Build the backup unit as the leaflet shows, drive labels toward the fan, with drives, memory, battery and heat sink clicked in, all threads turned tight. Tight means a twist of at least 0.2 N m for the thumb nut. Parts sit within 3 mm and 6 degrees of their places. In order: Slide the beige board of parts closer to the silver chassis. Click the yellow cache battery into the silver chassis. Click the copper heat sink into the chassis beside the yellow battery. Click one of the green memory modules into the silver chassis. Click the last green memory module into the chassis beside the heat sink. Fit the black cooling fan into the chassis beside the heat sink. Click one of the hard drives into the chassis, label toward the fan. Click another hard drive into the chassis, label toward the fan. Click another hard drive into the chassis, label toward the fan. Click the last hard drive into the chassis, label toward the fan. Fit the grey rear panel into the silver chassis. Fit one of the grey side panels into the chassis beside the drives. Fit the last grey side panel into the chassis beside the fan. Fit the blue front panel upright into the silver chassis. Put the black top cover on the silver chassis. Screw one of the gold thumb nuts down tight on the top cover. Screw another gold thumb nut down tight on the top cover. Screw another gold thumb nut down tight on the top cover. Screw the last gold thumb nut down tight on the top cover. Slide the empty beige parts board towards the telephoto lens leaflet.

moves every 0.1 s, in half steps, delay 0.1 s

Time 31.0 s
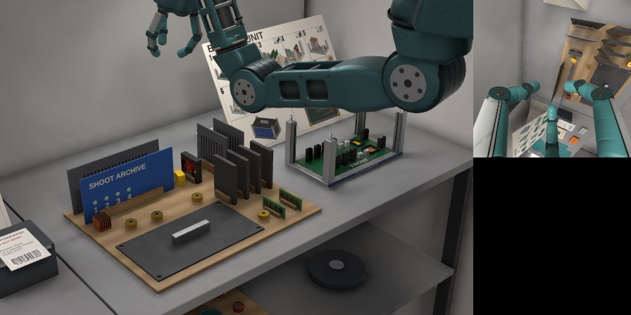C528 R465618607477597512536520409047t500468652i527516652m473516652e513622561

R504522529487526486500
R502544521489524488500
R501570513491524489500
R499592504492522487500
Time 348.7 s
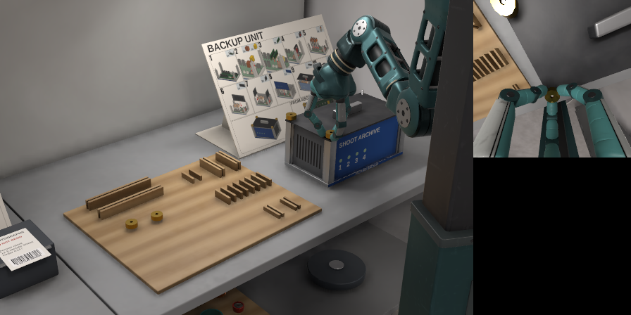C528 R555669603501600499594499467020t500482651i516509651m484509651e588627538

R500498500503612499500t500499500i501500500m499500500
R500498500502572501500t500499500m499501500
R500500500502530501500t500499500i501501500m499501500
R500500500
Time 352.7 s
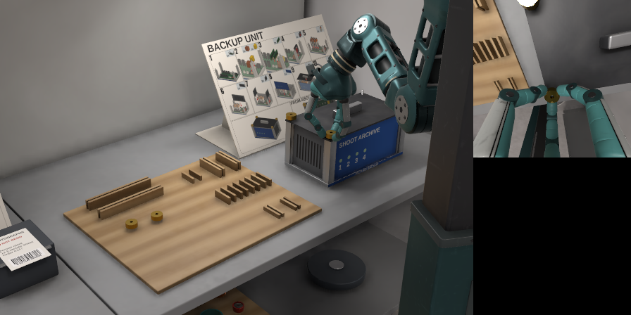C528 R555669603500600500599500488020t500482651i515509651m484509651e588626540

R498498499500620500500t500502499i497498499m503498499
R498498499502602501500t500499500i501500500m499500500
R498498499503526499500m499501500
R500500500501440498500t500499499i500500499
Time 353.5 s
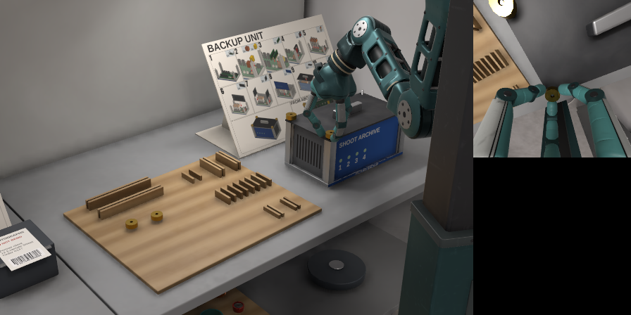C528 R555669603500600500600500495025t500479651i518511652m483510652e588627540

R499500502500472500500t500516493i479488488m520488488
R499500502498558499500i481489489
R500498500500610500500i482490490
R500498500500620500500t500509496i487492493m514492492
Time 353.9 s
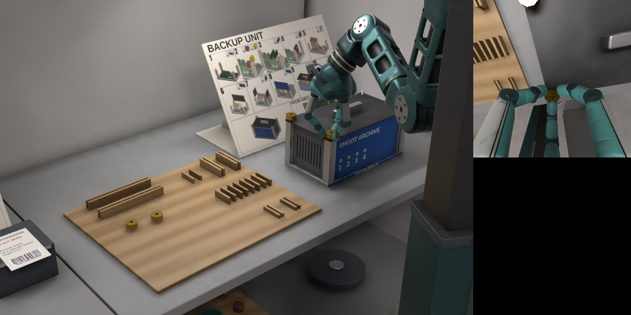C528 R555669603501600499599499487020t500482651i516509651m484509651e588626540

R500500500500618500500t500503499i495497498m505497498
R499500502502604501500t500499500i500500499m499500500
R500498500503526499500t500499500i501500500m499501500
R500500500501442498500t500499500i501500500m499501500
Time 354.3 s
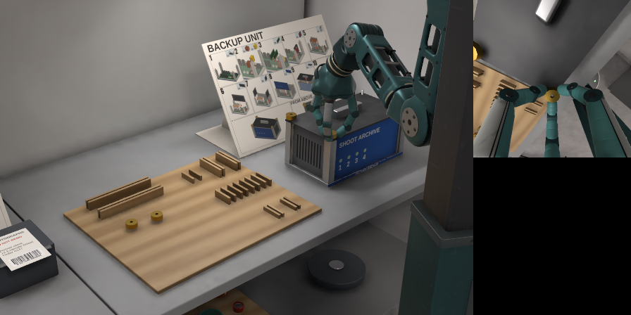C528 R555669603500600499564500423023t500481651i517510651m483510652e589628531

R500500500500392500500
R499502502499382502500t500497501i502501501m501500501
R499500502499380502500t500504499i494496498m507496497
R499498502500396500500t500511496i486492493m515491492
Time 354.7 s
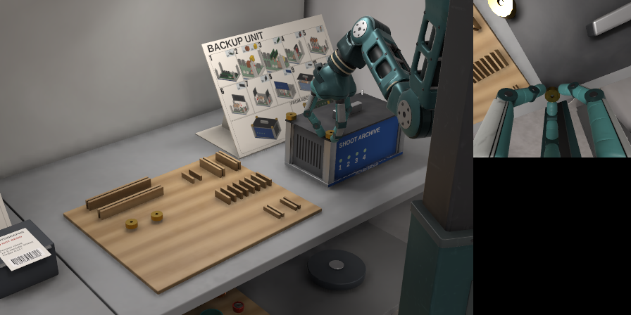C528 R555669603501600500600499495025t500479652i518510652m483510652e588627540

R500498500500474500500t500516492i480488488m521488487
R500500500500560500500
R500498500500608500500t500510495i485491491m517490490
R500498500500618500500t500505498i491495496m510494495
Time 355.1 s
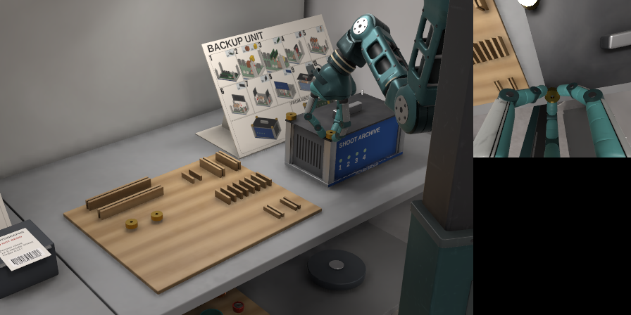C528 R555669603501600500597499477020t500482650i516509651m484509651e588627537

R500498500500620500500t500502500i497498499m503498499
R500498500502612501500t500500499i501500500m499500500
R500498500503572499500t500499500m499501500
R500498500503530499500i501500499
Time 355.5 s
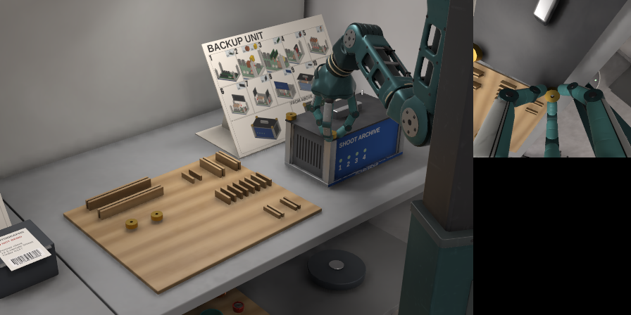C528 R555669603500600499561500421023t500481651i518510652m483510652e589628531

hold
R500500500
R500500500500492500500
R500502500498454499500
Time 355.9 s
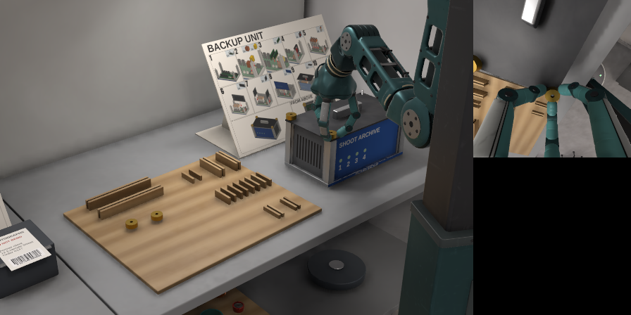C528 R555669603500600500556500417025t500480651i518511651m482510652e589628530

R500502500498410499500
R500500500500386500500t500500499
R502500501502380501500t500499501i500500501m501499500
R501500503499382502500t500505499i494496498m508495497
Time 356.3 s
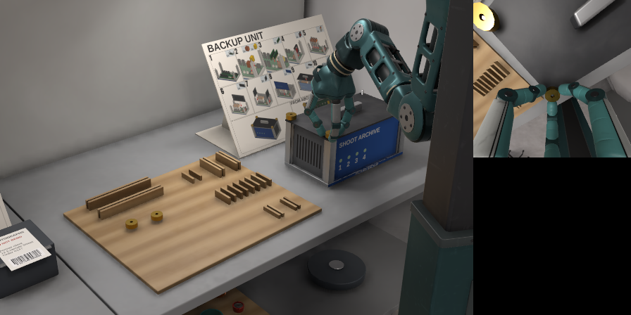C528 R555669603501600500594499465025t500480651i518511651m483510652e589628534

R499498502499396502500t500511496i486492493m515491492
R499498502500474500500t500515493i481489489m520489488
R501498503500560500500
R500498500500608500500
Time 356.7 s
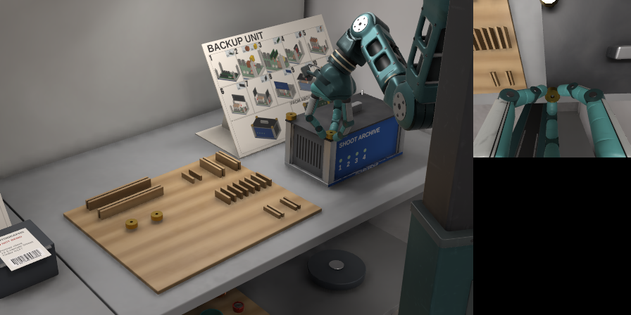C528 R555669603501600500600499507020t500482651i516509650m484509651e587626542

R500498500500618500500t500507497i490494495m512493494
R500498500500620500500t500503499i496498498m504498498
R500498500503604499500t500499500i500500499m499500500
R500498500503528499500i501500500m499501500
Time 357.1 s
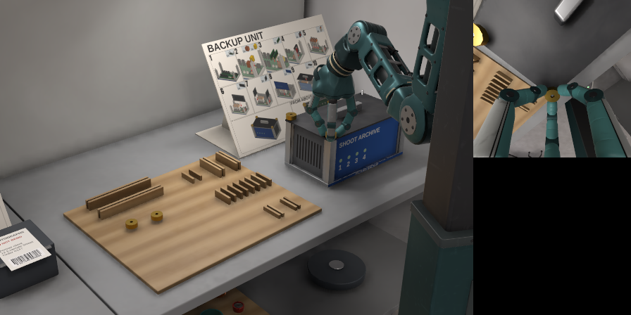C528 R555669603500600499573499432021t500481651i517510651m484509652e589628532

R500500500501442498500t500499500
R502500501500392500500
R502500501500380500500t500499501i502501501
R499500502499380502500t500505498i494496498m508496497
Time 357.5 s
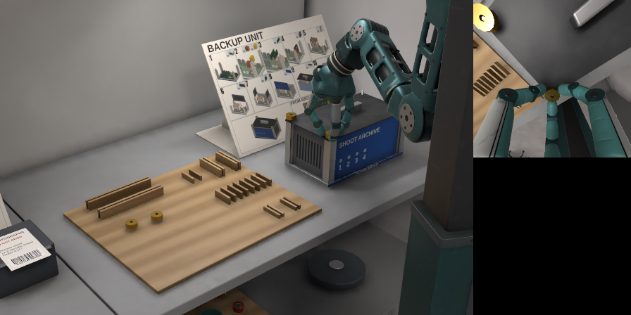C528 R555669603501600500594499465025t500480651i518510651m483510652e589628534

R499500502499396502500t500512495i486492493m516491492
R500500500499472502500t500516492i481489489m520488488
R500498500498560499500t500514493
R500498500498608499500t500513494i483491491
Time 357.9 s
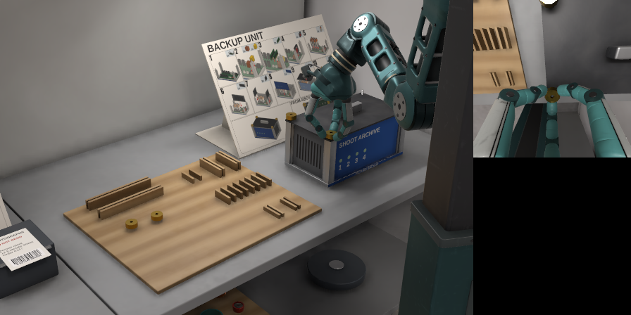C528 R555669603500600500600500507020t500482651i516509650m484509651e587626542

R500498500500620500500t500510496i487493494m515491492
R500498500502620501500t500503499i496497498m505497498
R500498500503604499500t500499500i501500500m499500500
R500498500503526499500m499501500
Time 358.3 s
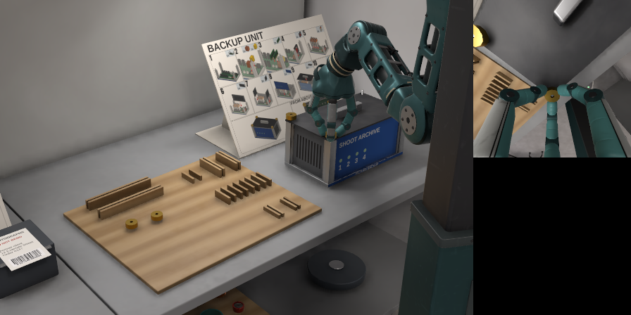C528 R555669603500600499568499426022t500481651i517510651m483510652e589628531

R500500500500440500500
R500502500500392500500t500500499i500500499
R500502500500382500500t500498501i503502502m501500501
R500500500500380500500t500504499i495497499m506496498
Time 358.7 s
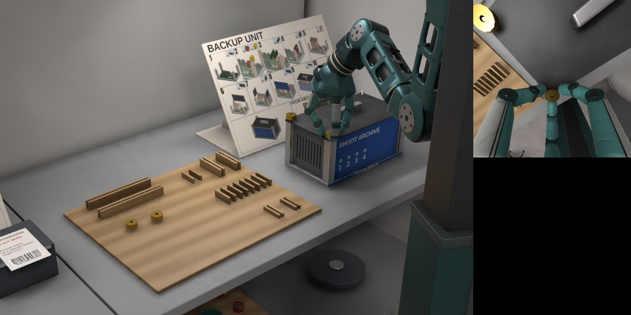C528 R555669603501600500594499465025t500480651i518510651m482510652e589628534

R499498502499396502500t500510496i487492494m514492493
R499498502499474502500t500516493i480488489m520488488
R502500501497560501500
R500498500498608499500t500513494i483490490m520488488
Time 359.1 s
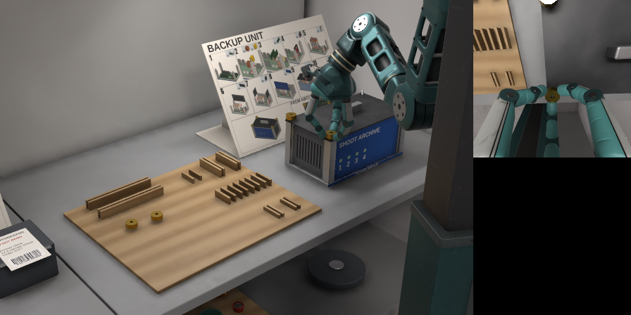C528 R555669603500600500600500507020t500482651i516509651m484509652e587626542

R500498500500618500500t500510495i487493493m515491491
R500498500503620499500t500503499i496498498m505497498
R500498500502604501500t500499500i501500500m499501500
R500500500502526501500t500499500i501501500m498501500
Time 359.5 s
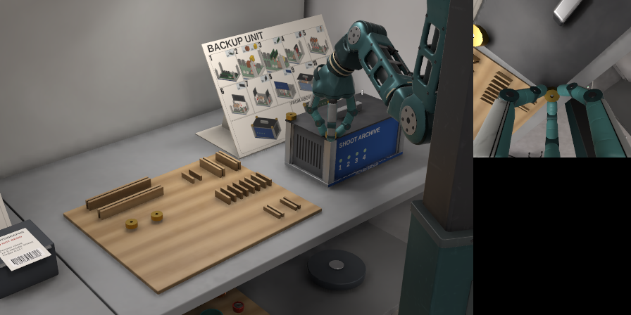C528 R555669603500600499568500427023t500481652i517510651m483510652e589628531

R500502500500442500500i501501500m499501500
R500502500501392498500
R500500500500382500500t500498501i502501501m501499501
R500498500499380502500t500504499i495497498m506496497
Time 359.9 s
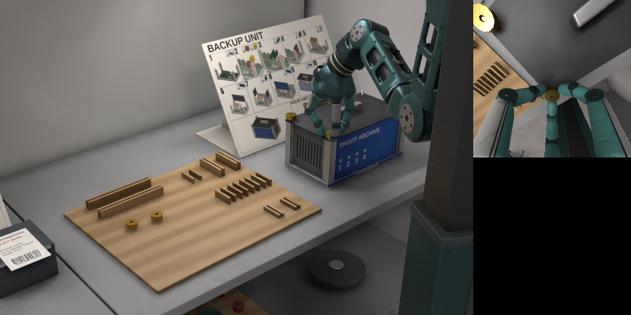C528 R555669603501600500594499465025t500480651i518510651m482510652e589628534

R499498502499396502500t500511496i486492494m514492493
R499500502500474500500t500517492i480488488m520488487
R499500502498560499500t500514493i481489489
R500498500498608499500i482490490
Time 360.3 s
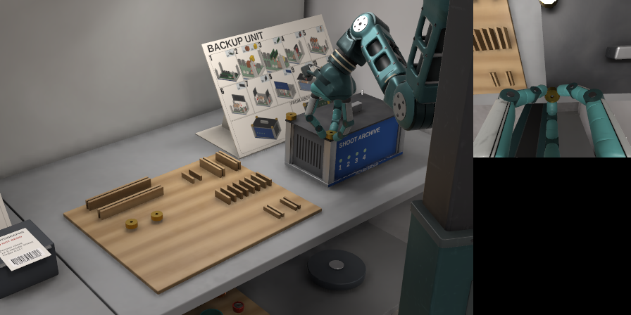C528 R555669603501600500600499506020t500482651i516509651m484509651e587626542

R500498500500618500500t500510495i487492493m515491492
R500498500502620501500t500504499i495497498m505497498
R500498500502604501500t500499500i500500499m499500500
R500500500503528499500i501500500m499501500
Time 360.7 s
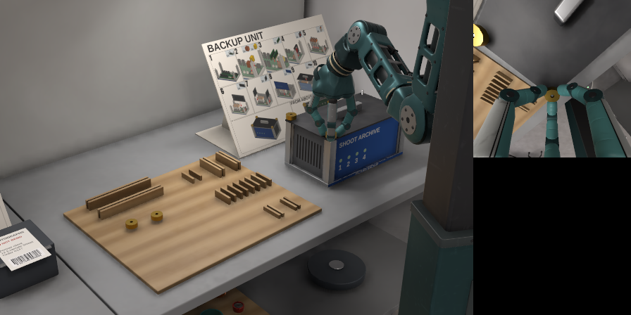C528 R555669603500600499568499427022t500481652i517510651m483510652e589628531

R498500499501442498500t500499500
R500502500500392500500
R499500502499382502500t500498501i503502501m501500501
R499500502499382502500t500504499i495497498m506497498
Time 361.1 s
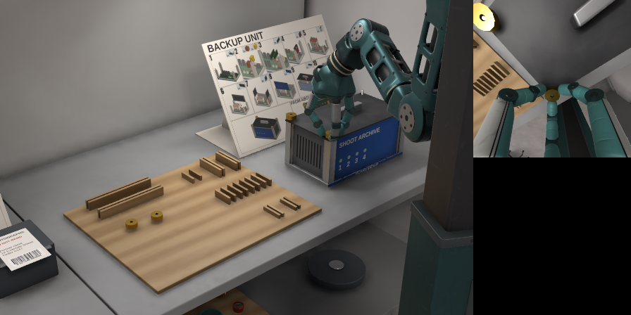C528 R555669603501600500597499475025t500479652i518511651m482510652e588627537

R499498502500396500500t500511495i487492493m514492493
R502500501500472500500t500516492i480488489m520488488
R502500501500558500500
R500498500500608500500t500513494
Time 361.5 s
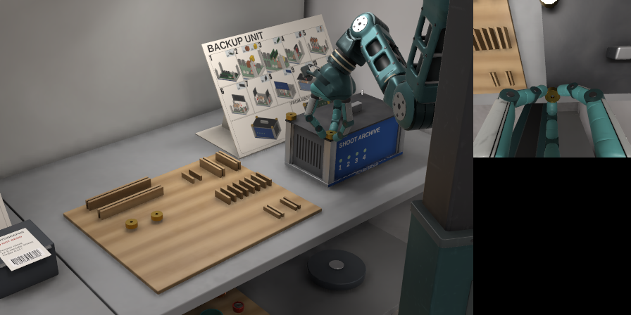C528 R554669603501600500600499498020t500482651i516509650m484509651e588626540

R500498500500620500500t500508497i489494495m512493494
R500498500500622500500t500502499i496498498m504498498
R500500500502614501500t500500499i501500500m499500500
R499500502503574499500t500500499m498501500
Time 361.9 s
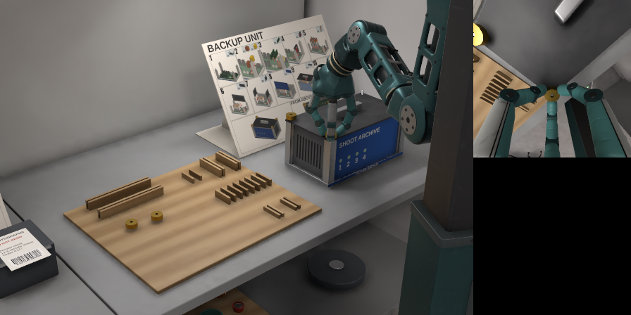C528 R555669603500600499573499432021t500481651i517510651m484509651e589628533

R499500502503530499500t500499500i501501500
hold
hold
R501500498500454500500
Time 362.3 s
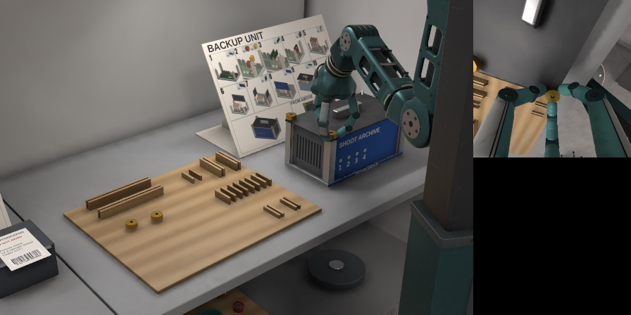C528 R555669603500600500556500417025t500480651i518511651m482511652e589628530

R501500498498408499500
R500500500500382500500
R499500502499380502500t500498501i500500501m501500501
R499500502499380502500i503501501m502499501
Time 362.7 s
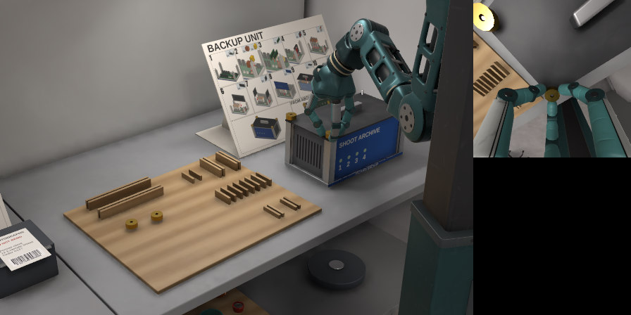C528 R555669603501600500594499465025t500479651i518511651m482510652e589628534

R501498503499388502500m503498501
R500498500499428502500m504498500
Rt500506498i493496497m507496496
Rt500512495i484491493m515491491
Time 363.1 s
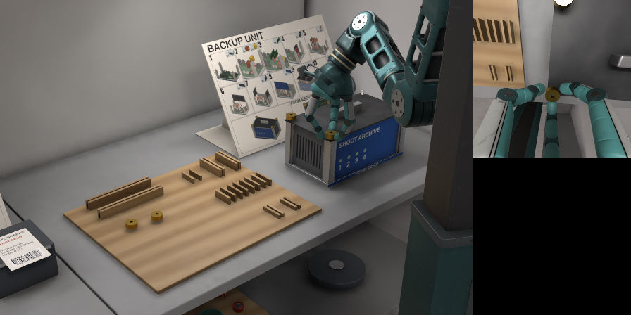C528 R554669603500600500596500527027t500478652i521512652m483510653e587625545

R501500503t500517492i479488488m521488486
R499500502501504498500t500516492i478487487m523487485
R499500502501528498500
R499498502500556500500t500517491i477487486m525486483
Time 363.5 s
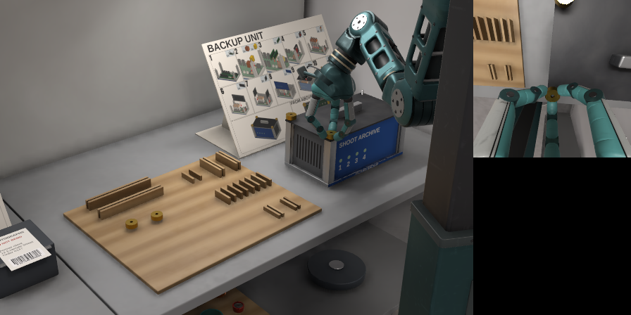C528 R555669603501600500598499521019t500483651i516509650m485509652e587626544

R499498502500572500500t500520489i474485482m528484479
R499498502500576500500t500523487i471483479m531482476
R500498500500576500500t500524486i469483478m533481474
R502500501502572501500i469482477
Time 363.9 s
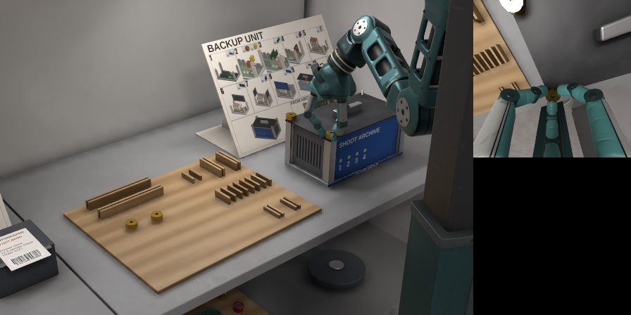C528 R554669603500600499597499477019t500483651i516509650m485509652e588627538

R500500500503546499500
hold
R500500500500504500500
hold
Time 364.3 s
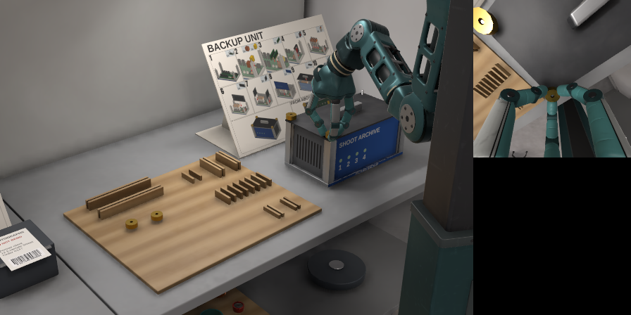C528 R555669603500600500588500452019t500483651i516509650m485509651e589628534

hold
Rt500518490i476487485m526485482
Rt500506497i491495496m510494495
Rt500499500i500500501m499500500
Rt500499500i501500500
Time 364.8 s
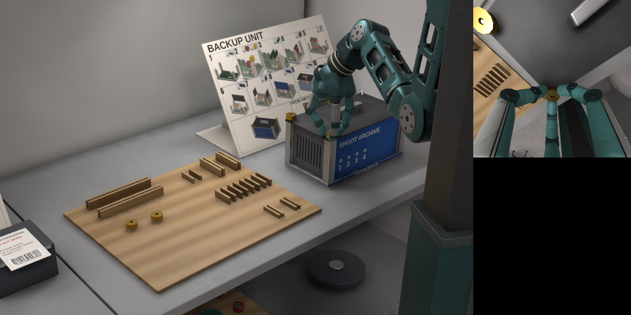C528 R555669603500600500588500452020t500482651i516509651m484509652e589628534

Rt500499500i501501500m499501500
Rt500498499i502501499m499501499
hold
R500500500
R500498500t500498500i502501500m498501500
R500484500t500496502i503502501m496503501
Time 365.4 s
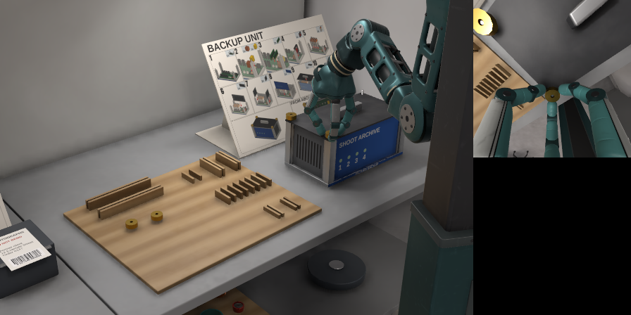C528 R555669603500600500588500452026t500479650i519511651m482511651e589628533

R498470499t500495502
R483458493500498500500i503502502m496502501
R464456485500494500500
R438452477500490500500t500499500i502501501
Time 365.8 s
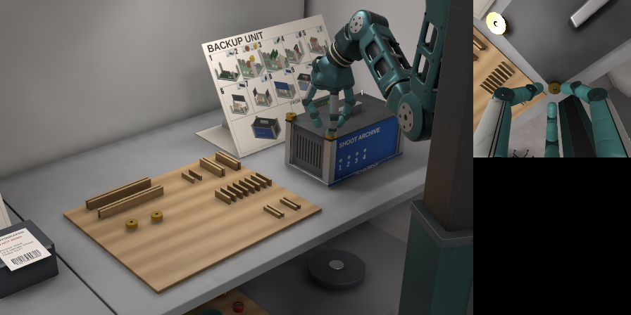C528 R552662602500600500588500452035t500474652i522513652m477513652e588627535

R418450468500488500500t500499500
R404450460500486500500
R400452458498486499500
R399456457498484499500
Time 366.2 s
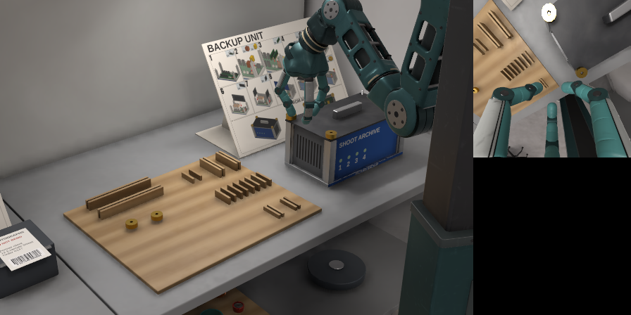C528 R536652595500600500592500460037t500473652i523513653m477513652e584627538

R397458459499484502500
R397460459499484502500
R397460459499484502500
R399464457500484500500
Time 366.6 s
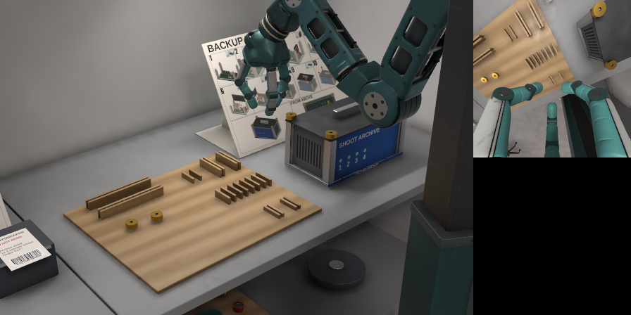C528 R515644586501600500596499471038t500473652i523514653m477514652e573624543

R396464457500484500500
R394466456499484502500
R394468456499484502500
R394472456501484503500
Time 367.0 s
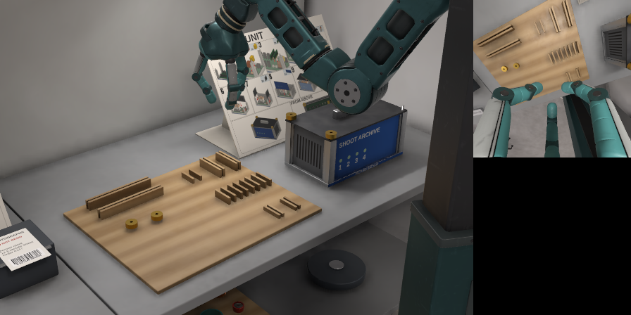C528 R491636576501600500599499483038t500473652i523514653m477513652e554616546

R394474456501484503500
R396480457499484502500
R400484458499484502500
R415496465501486503500
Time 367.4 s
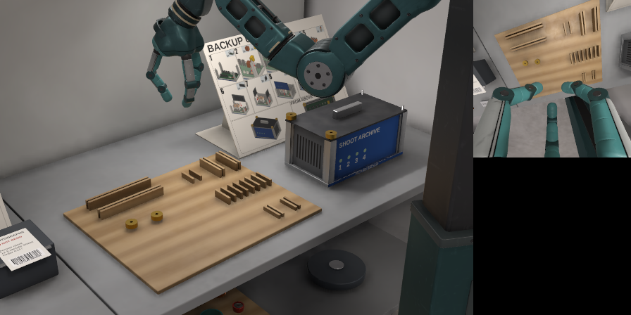C528 R470632567501600500600499495038t500473652i523514653m477514652e540607545

R432506472501490503500
R458516483500494500500
R480518491
R494514498501498503500
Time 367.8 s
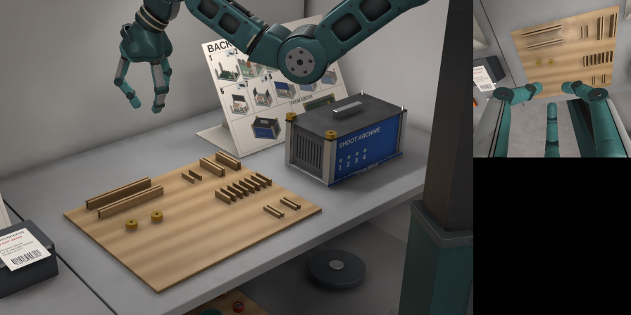C528 R459634563502600500600498500038t500473652i523514653m477514652e534602543

hold
hold
hold
R500502500
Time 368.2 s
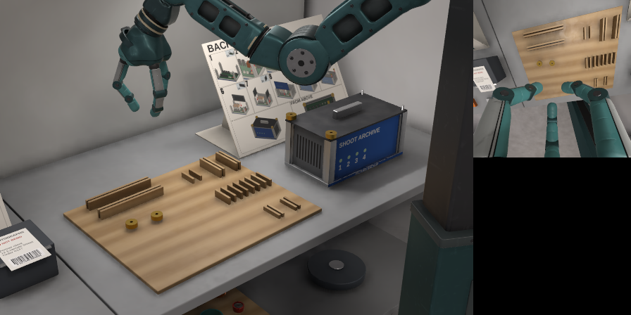C528 R459635563500600500600500501038t500473652i523514653m477514652e534603543

R500506500
R501516498e500514500
R501526498e500526500
R500536500e500538500
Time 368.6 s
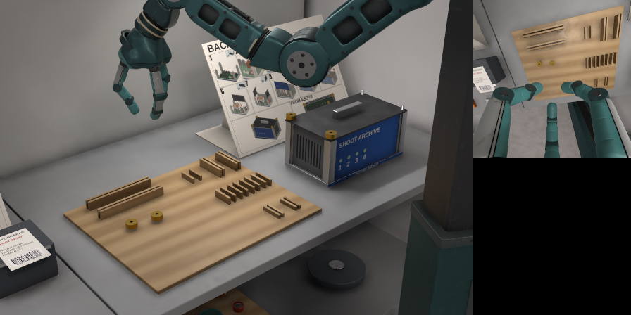C528 R459638563500600500600500501038t500473652i523514653m477514652e535605543

R499542502e500542500
R500552500e500546500
R500552500e503546499
R500546500e500544500
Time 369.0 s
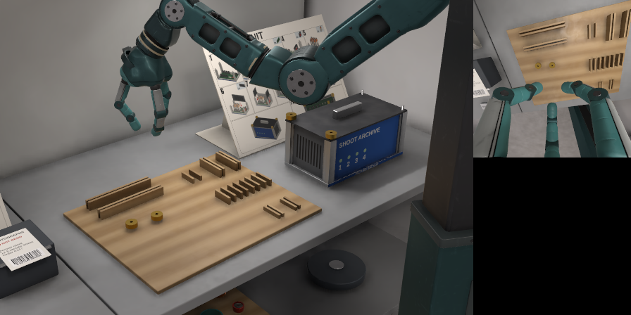C528 R459648563500600500600500501038t500473652i523514653m477514652e535614543

R500542500e500544500
R502542501e500544500
R500544500e500544500
R500542500e500542500
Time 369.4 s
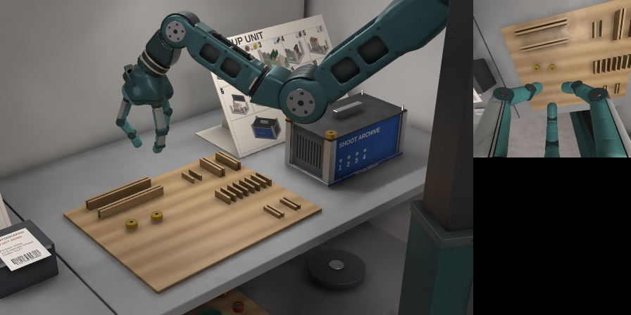C528 R459656563500600500600500501038t500473652i523514653m477514652e535621543

R500540500e500542500
R500542500e500542500
R500542500e500542500
R501540498e500542500
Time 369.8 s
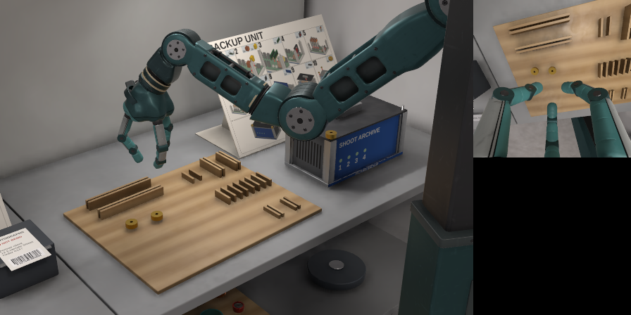C528 R459665563500600500600500501038t500473652i523514653m477514652e535630543

R500540500e500542500
R500544500e500542500
R500542500e500542500
R502540501e500542500
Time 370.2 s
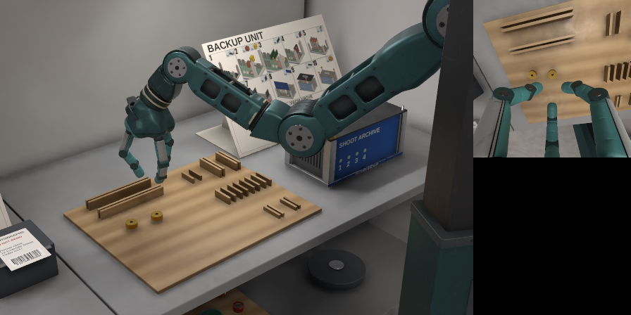C528 R459673563500600500600500501038t500473652i523514653m477514652e535638543

R502540501e499542502
R500542500e500542500
R500544500e500542500
R500540500e498540499
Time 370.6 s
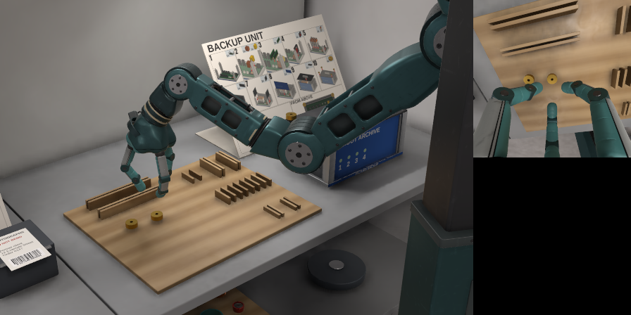C528 R459683563500600500600500501038t500473652i523514653m477514652e535649543

R500540500e500540500
R500536500e497540501
R500530500e496540502
R500518500e496528502
